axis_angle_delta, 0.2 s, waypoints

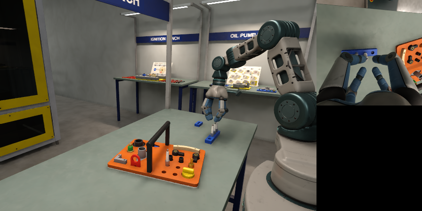R 405 -334 116, 0 21 -98, 69 71 15, 31, tips 0 -25 157, 25 0 157, 0 25 157, -25 0 157. Base. Camera 131 551 413, 55 -80 -26, -82 -57 1

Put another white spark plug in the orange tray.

position: -0.1 0.1 -2.5; gripper: 2.9; thumb: 0.0 -0.1 0.0; index: 0.1 0.0 0.0; middle: 0.0 0.1 0.0; ring: -0.1 0.0 0.0
